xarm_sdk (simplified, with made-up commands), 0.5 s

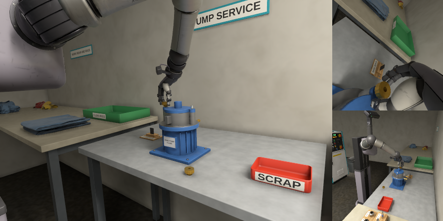R 486 -80 202, 0 0 -100, 36 93 0, 37, tips 13 14 105, 20 64 106, 5 63 105, -8 34 55. Base. Camera -114 -596 292, 75 64 -15, 64 -76 -5
arm.set_servo_cartesian([486.0, -80.5, 202.1, -179.8, -0.2, 159.1])
arm.set_gripper_position(387)
arm.move_thumb(12.7, 14.4, 104.9)
arm.move_index(19.6, 64.1, 105.6)
arm.move_middle(5.4, 63.3, 105.4)
arm.move_ring(-8.0, 33.9, 55.4)
base.move(0.0, 0.0, 0.0)

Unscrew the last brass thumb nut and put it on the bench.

arm.set_servo_cartesian([486.3, -81.0, 202.5, -179.9, -0.3, 159.5])
arm.set_gripper_position(262)
arm.move_thumb(12.7, 20.4, 104.9)
arm.move_index(19.6, 58.1, 105.6)
arm.move_middle(5.4, 58.3, 105.4)
arm.move_ring(-8.0, 34.0, 55.6)
base.move(-0.2, -0.1, 0.0)
